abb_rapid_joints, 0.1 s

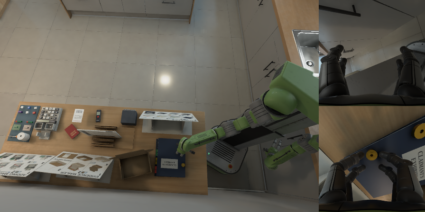R joints 40 -16 43 63 35 -108 -9, 360 -435 823, 0 0 -100, 100 6 0, 34, tips 19 -25 146, 18 25 146, -18 25 147, -18 -24 147. L joints -13 -38 17 58 40 -112 -137, -102 224 698, -81 13 -57, 57 -2 -82, 126, tips 19 74 147, 18 -74 146, -18 -74 147, -18 74 147. Torso joints 824. Base. Camera 596 -492 2199, -31 -19 -93, -52 85 0
T_ROB_R: MoveAbsJ [40.3,-16.2,42.8,62.6,34.8,-108.2,-8.9], vmax, fine, tool0;
T_ROB_R: g_MoveTo 33.9;
T_ROB_R: Set_thumb [18.9,-24.9,146.2];
T_ROB_R: Set_index [18.4,25.0,146.3];
T_ROB_R: Set_middle [-18.4,24.7,146.7];
T_ROB_R: Set_ring [-18.4,-24.5,146.6];
T_ROB_L: MoveAbsJ [-13.1,-38.3,17.1,57.8,39.7,-111.7,-137.3], vmax, fine, tool0;
T_ROB_L: g_MoveTo 126.1;
T_ROB_L: Set_thumb [18.5,74.4,146.9];
T_ROB_L: Set_index [18.4,-74.3,146.2];
T_ROB_L: Set_middle [-18.4,-74.0,147.0];
T_ROB_L: Set_ring [-18.4,73.9,146.8];
Set_torso [824.4];
Set_base [0.0,0.0,0.0];

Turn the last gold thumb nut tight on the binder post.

T_ROB_R: MoveAbsJ [38.9,-14.3,40.3,63.8,34.7,-108.7,-37.7], vmax, fine, tool0;
T_ROB_R: Set_index [18.4,24.9,146.3];
T_ROB_R: Set_middle [-18.4,25.0,146.8];
T_ROB_R: Set_ring [-18.4,-23.5,145.9];
T_ROB_L: MoveAbsJ [-13.0,-38.3,17.1,57.8,39.7,-111.7,-137.4], vmax, fine, tool0;
T_ROB_L: Set_thumb [18.5,74.2,146.9];
T_ROB_L: Set_middle [-18.4,-73.9,147.0];
T_ROB_L: Set_ring [-18.4,73.8,146.9];
Set_base [0.1,0.0,0.0];
